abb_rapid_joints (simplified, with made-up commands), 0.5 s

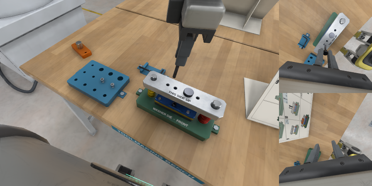R joints 135 80 -107 132 -66 105 119, 279 -301 217, 1 0 -100, -91 -42 -1, 41. L joints 136 14 -117 104 132 -71 173, 362 21 210, 1 1 -100, -98 -20 -1, 15. Torso joints 402. Base. Head 20 54. Camera 108 24 405, 55 20 -81, 34 -94 0
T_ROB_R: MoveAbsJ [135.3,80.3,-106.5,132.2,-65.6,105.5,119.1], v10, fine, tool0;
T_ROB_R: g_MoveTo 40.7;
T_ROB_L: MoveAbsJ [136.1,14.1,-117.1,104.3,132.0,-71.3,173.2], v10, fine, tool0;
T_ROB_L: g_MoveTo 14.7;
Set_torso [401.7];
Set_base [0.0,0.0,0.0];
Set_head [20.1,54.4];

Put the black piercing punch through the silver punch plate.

T_ROB_R: MoveAbsJ [135.3,80.3,-106.5,132.1,-65.6,105.5,119.1], v10, fine, tool0;
T_ROB_L: MoveAbsJ [136.5,10.1,-122.0,105.4,133.7,-63.9,172.6], v80, fine, tool0;
T_ROB_L: g_MoveTo 0.0;
